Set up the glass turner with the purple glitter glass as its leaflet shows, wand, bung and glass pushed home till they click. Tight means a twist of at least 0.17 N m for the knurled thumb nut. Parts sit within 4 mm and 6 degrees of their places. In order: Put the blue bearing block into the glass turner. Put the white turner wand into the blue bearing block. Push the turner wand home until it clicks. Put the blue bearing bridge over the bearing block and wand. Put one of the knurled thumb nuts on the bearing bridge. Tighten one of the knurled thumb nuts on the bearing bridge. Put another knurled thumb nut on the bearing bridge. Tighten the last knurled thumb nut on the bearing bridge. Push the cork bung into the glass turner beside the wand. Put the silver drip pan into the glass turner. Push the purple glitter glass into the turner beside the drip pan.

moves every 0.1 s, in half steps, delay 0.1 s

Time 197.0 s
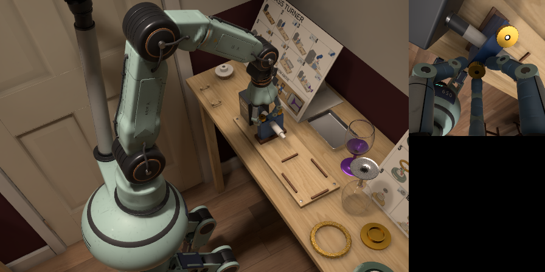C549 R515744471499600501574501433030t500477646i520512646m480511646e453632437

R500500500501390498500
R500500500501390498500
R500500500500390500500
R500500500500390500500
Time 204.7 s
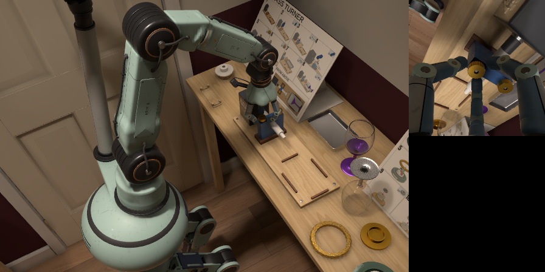C549 R515744471500600500567500575031t500476647i520512647m480512647e453632437

R500500500500392500500
R500500500500390500500
R500500500502390501500
R500500500502390501500
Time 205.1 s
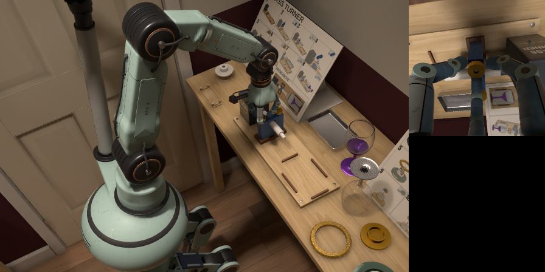C549 R515744471500600500500500600031t500476647i520512647m480512647e453632437

R500500500501390498500
R500500500501390498500
R500500500501388498500
R500500500500390500500
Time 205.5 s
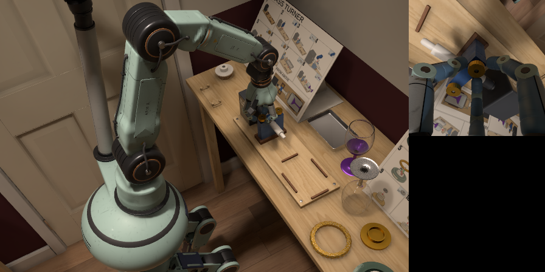C549 R515744471500600501426499567031t500476647i520512647m480512647e453632437

R500500500500392500500t500505500i495497500m504497500
R500500500501390498500
R500500500501396498500t500505500i495497500m505497500
R500500500500434500500t500505500i499499500m505498500
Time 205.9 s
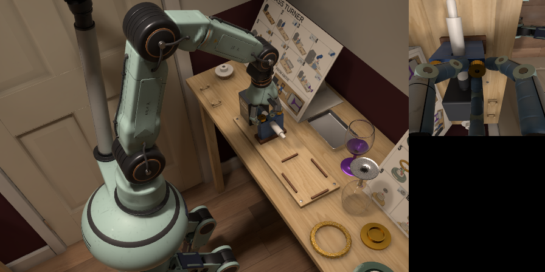C549 R515744471500600501402500482023t500480647i517511647m483509647e453632437

Rt500500499m505498500
Rt500503498i494496497m504498498
R500500500500500500500t500507497i489492495m509495495
Rt500508497i487492494m509495494
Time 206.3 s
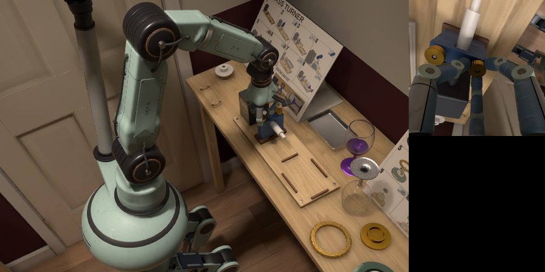C549 R515744471500600501404500473020t500482646i516510647m485508647e453632437

R500500500500506500500i488493494m509495495
R500500500500544500500
R500498500500582500500
R500498500500600500500t500508497m510495495
